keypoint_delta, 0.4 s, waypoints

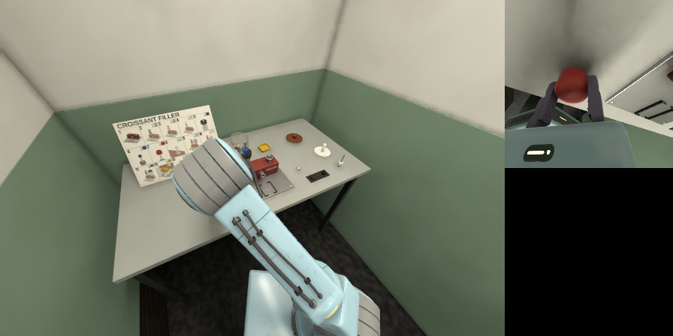R -117 608 416, 0 100 0, 34 0 94, 45. Base. Head 5 45. Camera 646, 0 71 70, 100 0 0

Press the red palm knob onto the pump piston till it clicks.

R543359561501499510497499492 B500500500 E500500
